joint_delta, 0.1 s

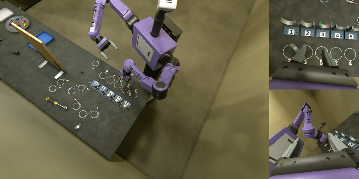R joints 153 62 21 127 40 -61 109, 374 -89 310, -13 99 -11, 90 7 -42, 94. L joints 114 30 63 133 41 94 92, 406 88 110, 46 13 -88, 26 -97 -1, 54. Torso joints 737. Base. Camera 649 476 1132, -28 -26 -93, -81 58 8

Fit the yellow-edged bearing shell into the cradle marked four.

L496489508505509559578500 B500500500
